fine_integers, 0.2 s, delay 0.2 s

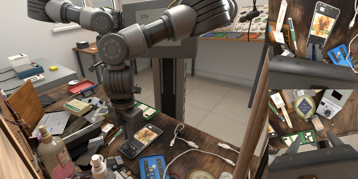R 370 -140 92, 0 0 -100, -41 -91 0, 88. L 571 8 44, -1 -1 -100, 35 94 -1, 8. Base. Camera 912 215 425, -80 -39 -47, -38 92 -11
37026,-13982,9219,-30714,6536,-3,8815,57120,770,4389,-5627,-30850,101,831,0,0,0

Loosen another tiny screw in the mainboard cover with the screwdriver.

37055,-13980,9194,-30717,6537,4,8815,56670,1322,4562,-5566,-30854,85,20,2,0,-2
